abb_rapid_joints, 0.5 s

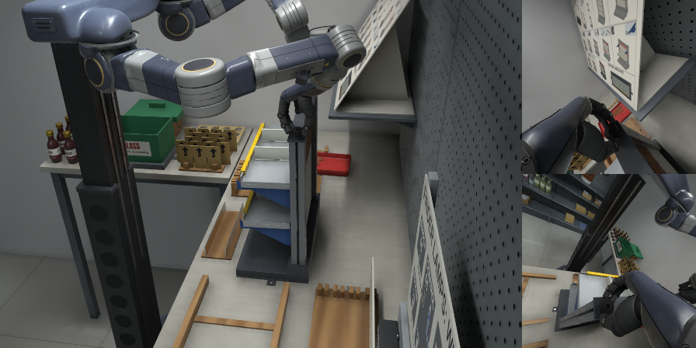R joints 29 94 -85 60 125 -110 -109, 484 -155 411, 1 0 -100, -85 53 0, 24, tips 12 27 124, 23 67 125, 6 66 125, -10 43 56, -22 42 51. L joints 22 110 -100 91 87 -110 142, 482 165 411, 0 0 -100, -21 -98 0, 24, tips 17 -27 124, 25 -66 125, 7 -67 125, -10 -43 56, -22 -42 51. Torso joints 831. Base. Camera 618 -1228 912, -18 85 -50, 98 18 -4
T_ROB_R: MoveAbsJ [29.2,93.6,-85.1,59.6,125.3,-110.3,-109.2], vmax, fine, tool0;
T_ROB_R: g_MoveTo 24.4;
T_ROB_R: Set_thumb [11.9,26.9,123.9];
T_ROB_R: Set_index [23.2,66.9,124.8];
T_ROB_R: Set_middle [5.7,65.7,124.7];
T_ROB_R: Set_ring [-10.4,42.6,55.8];
T_ROB_R: Set_little [-21.9,41.9,50.8];
T_ROB_L: MoveAbsJ [22.0,109.6,-99.8,91.2,87.3,-110.3,141.7], vmax, fine, tool0;
T_ROB_L: g_MoveTo 23.9;
T_ROB_L: Set_thumb [17.0,-27.3,124.0];
T_ROB_L: Set_index [24.6,-65.6,124.8];
T_ROB_L: Set_middle [7.1,-67.0,125.1];
T_ROB_L: Set_ring [-10.5,-43.3,55.7];
T_ROB_L: Set_little [-22.0,-41.6,50.6];
Set_torso [830.9];
Set_base [0.0,0.0,0.0];

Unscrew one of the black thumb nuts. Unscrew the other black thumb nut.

T_ROB_R: MoveAbsJ [44.7,93.7,-84.9,76.4,127.7,-85.1,-74.0], vmax, fine, tool0;
T_ROB_R: g_MoveTo 37.2;
T_ROB_R: Set_thumb [15.2,19.8,123.5];
T_ROB_R: Set_index [23.2,71.9,124.8];
T_ROB_R: Set_middle [5.7,71.9,124.9];
T_ROB_R: Set_ring [-10.4,40.3,62.2];
T_ROB_R: Set_little [-22.0,40.7,55.0];
T_ROB_L: MoveAbsJ [37.0,105.0,-90.1,109.1,69.2,-96.5,107.3], vmax, fine, tool0;
T_ROB_L: g_MoveTo 36.3;
T_ROB_L: Set_thumb [16.1,-21.8,124.0];
T_ROB_L: Set_index [23.8,-72.5,124.9];
T_ROB_L: Set_middle [6.0,-72.6,125.0];
T_ROB_L: Set_ring [-10.4,-42.0,61.1];
T_ROB_L: Set_little [-22.1,-40.3,54.8];
Set_base [-0.1,-0.1,0.0];
